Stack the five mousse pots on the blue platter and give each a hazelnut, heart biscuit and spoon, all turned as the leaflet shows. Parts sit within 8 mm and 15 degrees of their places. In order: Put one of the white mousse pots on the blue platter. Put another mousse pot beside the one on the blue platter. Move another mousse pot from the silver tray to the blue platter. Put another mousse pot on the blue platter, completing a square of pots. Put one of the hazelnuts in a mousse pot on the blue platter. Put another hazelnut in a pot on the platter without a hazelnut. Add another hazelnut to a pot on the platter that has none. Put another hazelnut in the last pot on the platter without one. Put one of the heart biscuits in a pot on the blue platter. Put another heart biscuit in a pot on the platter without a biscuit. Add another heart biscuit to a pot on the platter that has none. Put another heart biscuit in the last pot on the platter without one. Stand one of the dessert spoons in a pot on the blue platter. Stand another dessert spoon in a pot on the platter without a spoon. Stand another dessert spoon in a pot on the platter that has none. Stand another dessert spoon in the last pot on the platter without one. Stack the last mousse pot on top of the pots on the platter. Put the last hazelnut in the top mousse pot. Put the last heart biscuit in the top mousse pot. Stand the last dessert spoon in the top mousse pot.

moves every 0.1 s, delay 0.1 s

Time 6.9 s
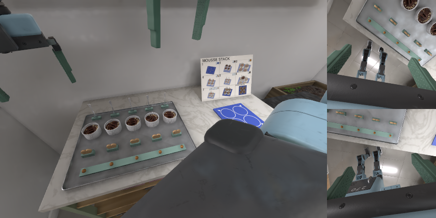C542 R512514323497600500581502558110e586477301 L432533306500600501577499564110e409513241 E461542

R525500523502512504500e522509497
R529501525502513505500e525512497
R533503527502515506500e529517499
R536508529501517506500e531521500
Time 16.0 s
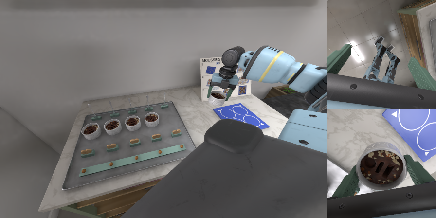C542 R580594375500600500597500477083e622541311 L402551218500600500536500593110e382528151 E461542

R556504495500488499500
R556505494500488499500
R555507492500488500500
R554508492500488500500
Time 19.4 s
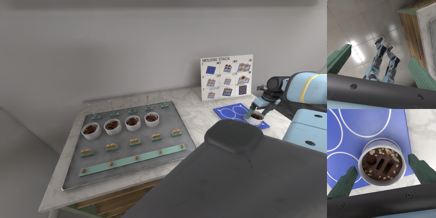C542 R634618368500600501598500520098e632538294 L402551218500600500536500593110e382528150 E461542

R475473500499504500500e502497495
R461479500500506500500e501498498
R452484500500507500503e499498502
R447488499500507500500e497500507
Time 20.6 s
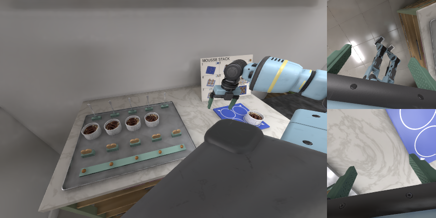C542 R570604367500600500600500492101e623541310 L402551218500600500536500593110e382528151 E461542

R445500499500507500500
R444500499500507500500
R444502499500506501500
R445503499500506501500
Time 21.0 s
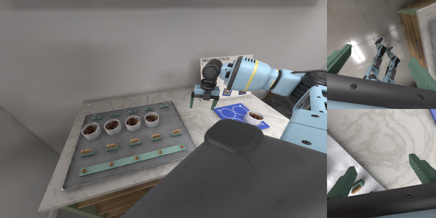C542 R546604366500600500598500482101e611547323 L402551218500600500536500593110e382528151 E461542

R445503499500507500500e461510529
R444503500500507500500
R444504499500506501500
R445506499500506501500
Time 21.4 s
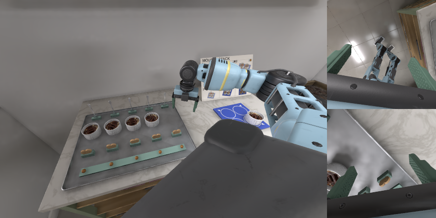C542 R522606365500600500596500472101e593551335 L402551218500600500536500593110e382528151 E461542

R446507499500507500500
R446508499500507500500
R446510499500506501500e452507512
R449513499500506501500e454506508
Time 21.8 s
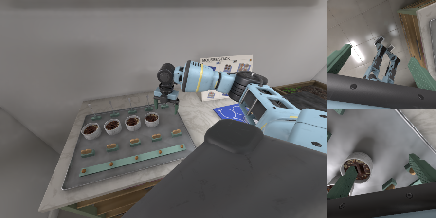C542 R498609365500600499593500463101e572555342 L402551218500600500536500593110e382528151 E461542

R456515499500505500500
R470517499501503500500
R483517500
R492509500
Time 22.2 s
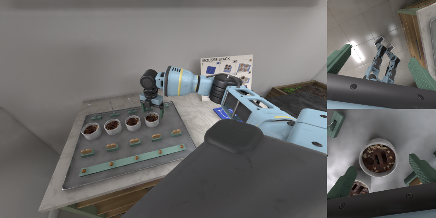C542 R484616365500600500591500458101e558559343 L402551218500600500536500593110e382528151 E461542

R498503500
hold
hold
R501507500
R501514500
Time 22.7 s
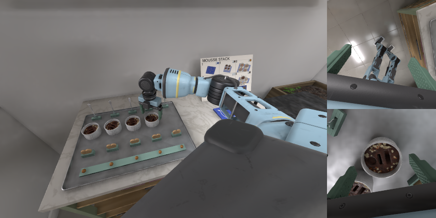C542 R483617365500600500591500458101e558560343 L402551218500600500536500593110e382528151 E461542

R501518500
R500516500500499500500
R500513500
R500508500
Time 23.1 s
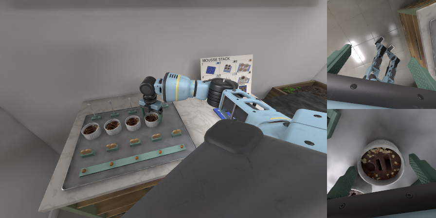C542 R483624365500600500591500459101e557563342 L402551218500600500536500593110e382528150 E461542

R500503500
R500501500
R500500500500500500475
hold
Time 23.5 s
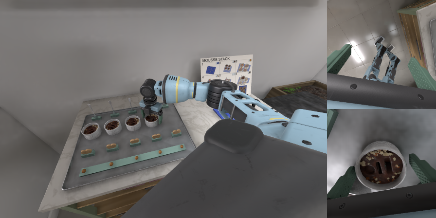C542 R483626365500600500591500459101e557563342 L402551218500600500536500593110e382528151 E461542

hold
hold
hold
hold
R500494500
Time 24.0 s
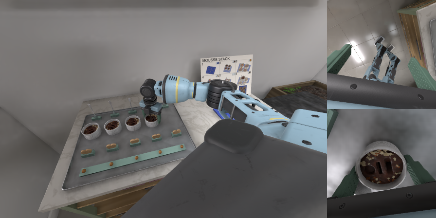C542 R483626365500600500591500459084e557563342 L402551218500600500536500593110e382528151 E461542

R502488500500500500490
R507481502500497500500
R515477503500493500500
R529476505500489500500e528485500
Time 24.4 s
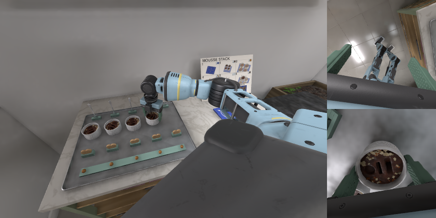C542 R487619365500600500593500464084e561560343 L402551218500600500536500593110e382528150 E461542

R543477508500486500500e539484498
R550481509499484500500e545487494
R552485508499484500500e544489491
R552486510500484500500
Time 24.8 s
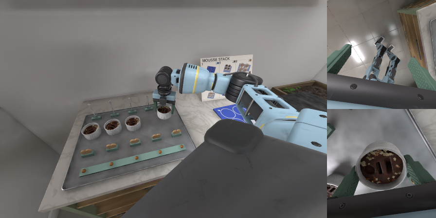C542 R507611369500600500599500486084e579554340 L402551218500600500536500593110e382528150 E461542

R553488510500484500500
R553490509500485499500
R553490509500485499500
R553492509500484500500
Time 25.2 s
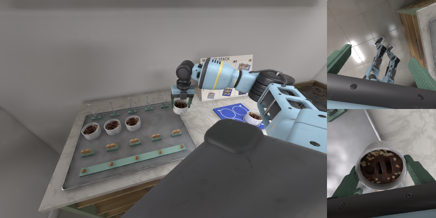C542 R530606373500600500600500510084e597551333 L402551218500600500536500593110e382528150 E461542

R554493509500484500500
R554493509500484499500
R555493510500484499500
R554495509500484499500
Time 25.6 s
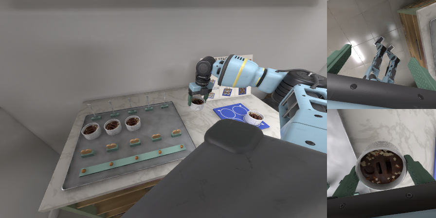C542 R554604378500600500594500534084e610547324 L402551218500600500536500593110e382528150 E461542

R554496509500484500500
R554496509500484500500
R554497509500485499500
R554498509500484499500
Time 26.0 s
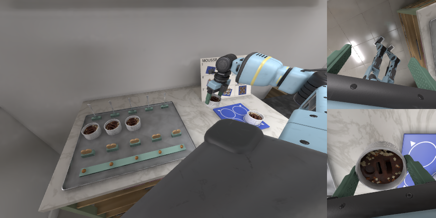C542 R577603382500600499584500555084e618543316 L402551218500600500536500593110e382528150 E461542

R554498509500484500500
R554499509500484500500e509499490
R554500509501484499500e506501493
R554502509501484499500
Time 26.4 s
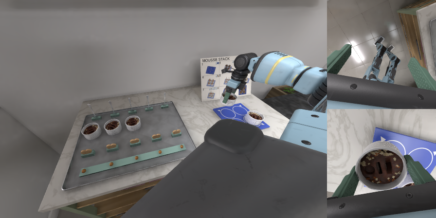C542 R601602386500600500568500573084e622542311 L402551218500600500536500593110e382528150 E461542

R553504508500484499500
R550508508500485499500
R543511508500487500500
R530513506500492500500
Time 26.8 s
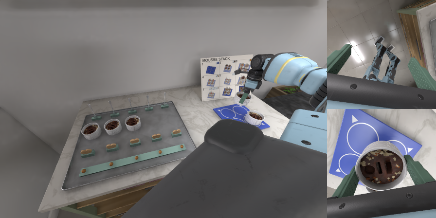C542 R623606390500600500550500586084e621543313 L402551218500600500536500593110e382528150 E461542

R518513503500497499500
R508508501
hold
hold
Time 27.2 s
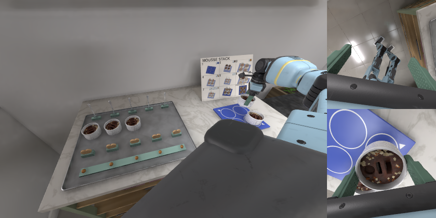C542 R628610390501600500548500588084e620543314 L402551218500600500536500593110e382528150 E461542

hold
hold
R500506500
R501514500501499501500
R501521501
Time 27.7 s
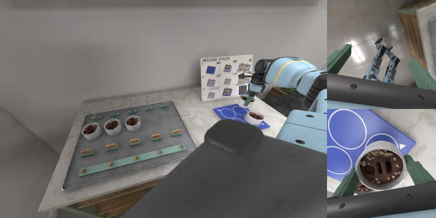C542 R628613390500600500547500588084e619544315 L402551218500600500536500593110e382528150 E461542

R500524501
R499521500
R500515500
R500509500
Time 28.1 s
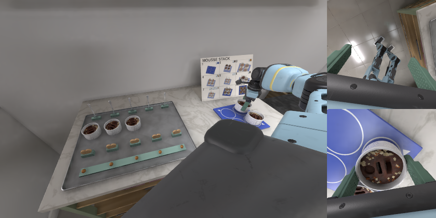C542 R628622391499600500547500588084e618546317 L402551218500600500536500593110e382528150 E461542

R500506500
hold
R500500500
hold
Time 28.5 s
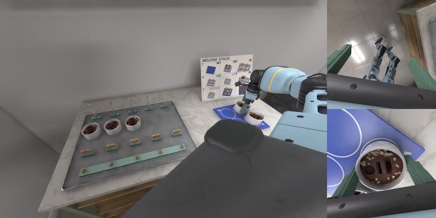C542 R628624391500600500547500588084e617546317 L402551218500600500536500593110e382528150 E461542

hold
R500500499500500500515
hold
hold
hold
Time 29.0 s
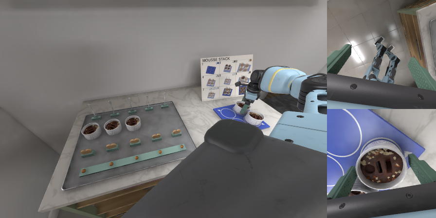C542 R628624390500600500547500588099e617546317 L402551218500600500536500593110e382528150 E461542

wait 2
R499486500
R497473500
R489470498500498500500
R477474495499496500500
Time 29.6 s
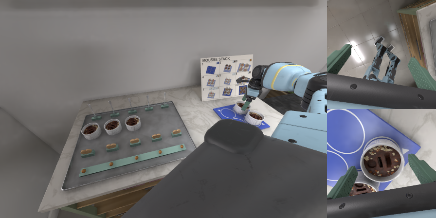C542 R626615390499600501546500589099e619544314 L402551218500600500536500593110e382528151 E461542

R463479493499494500500
R453483492500493500500
R448487491500493500500
R446490490500493500500
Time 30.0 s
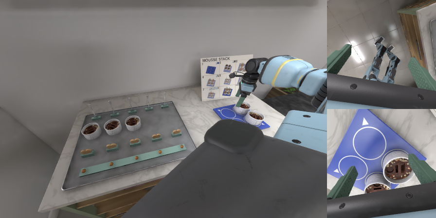C542 R607607387500600500537500593099e622541311 L402551218500600500536500593110e382528151 E461542

R446493490500493500500
R446495490499493500500
R446496491499494501500
R445496491500494501500
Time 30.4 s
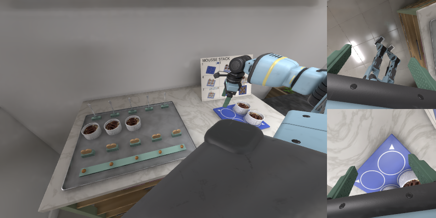C542 R583604382500600500528500596099e620542314 L402551218500600500536500593110e382528151 E461542

R446497490500493500500
R446498490500493500500
R446499490499493501500
R446499490499493501500e479506521
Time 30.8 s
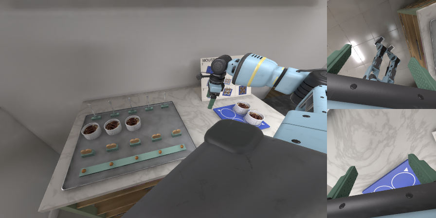C542 R560603377500600500518500598099e613546321 L402551218500600500536500593110e382528151 E461542

R445500490500493500500
R445499491500493500500
R446502489499493500500
R446502490500493500500
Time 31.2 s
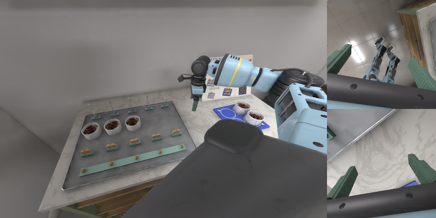C542 R536603373500600500507500600099e601549331 L402551218500600500536500593110e382528151 E461542

R446502490500494500500
R446502490500494501500e462505518
R446503490500493501500e459504517
R446504490500493500500e456504515
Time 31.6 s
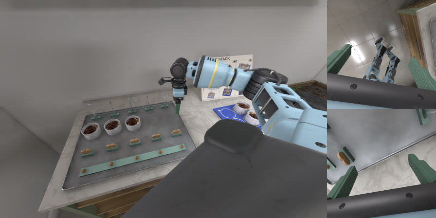C542 R512604369500600500497500600099e584551339 L402551218500600500536500593110e382528151 E461542

R446505490500493500500
R446504490500493500500
R446506489500493500500
R446507490500493500500
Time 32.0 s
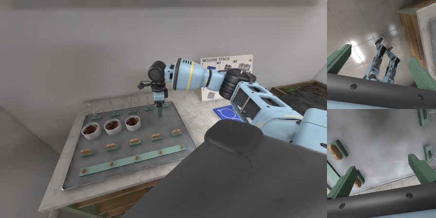C542 R489606364501600500486500599099e563554343 L402551218500600500536500593110e382528151 E461542

R447509490500493501500
R448511490500494501500
R452514491501494500500e453503494
R457515491501495500500
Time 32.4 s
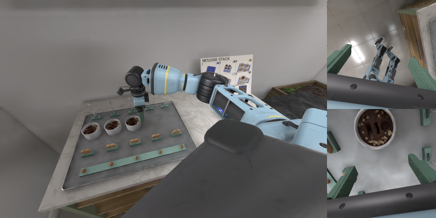C542 R466611360501600500477501597099e541557342 L402551218500600500536500593110e382528151 E461542

R469516494500497501500
R483516497
R494510499
R499503500501500500500
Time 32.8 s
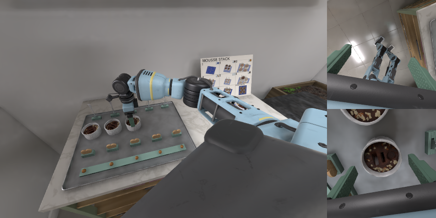C542 R457617358500600500474501597099e532559339 L402551218500600500536500593110e382528151 E461542

hold
hold
R500507500500499500500
R500514500500498500500
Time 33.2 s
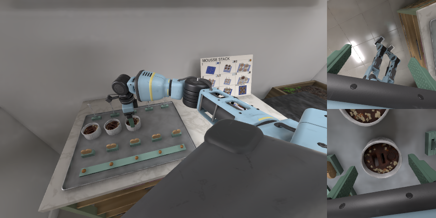C542 R457618358500600500473500596099e532560339 L402551218500600500536500593110e382528151 E461542

R500518500
R499516500
R500513500
R500507500
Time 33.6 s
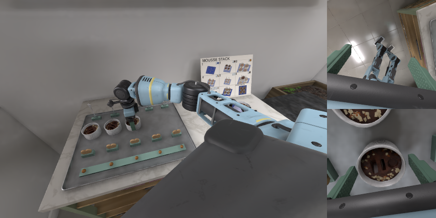C542 R457625358500600500472500596099e531563338 L402551218500600500536500593110e382528151 E461542

R500503500
hold
hold
R500500500500500500478
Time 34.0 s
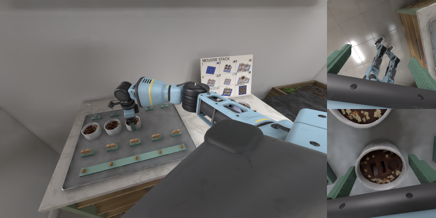C542 R457626358500600500472500596099e531563338 L402551218500600500536500593110e382528151 E461542

hold
hold
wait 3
R500494500499500500490
R501488500
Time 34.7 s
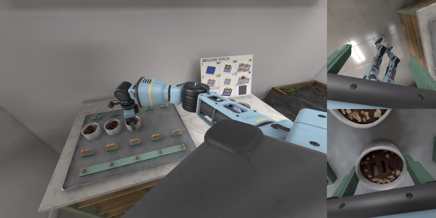C542 R457626358500600500472500596084e531563338 L402551218500600500536500593110e382528151 E461542

R506481501500502501500
R515477500501504501500
R530476500500505500500e532488510
R542478501499506500500e543488510
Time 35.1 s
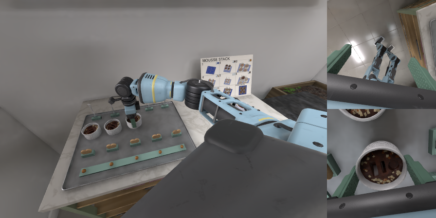C542 R462617358499600500476499597083e540559341 L402551218500600500536500593110e382528150 E461542

R549481501500507500500e550491507
R552484501500508500500e551492504
R553487501499508499500
R553489501499508499500
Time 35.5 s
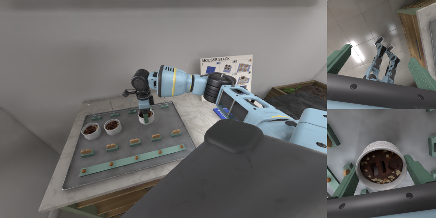C542 R483610358499600500487500599083e562556343 L402551218500600500536500593110e382528150 E461542

R553490501500508500500
R554491501500508500500
R554492500500507500500
R554493501500507500500
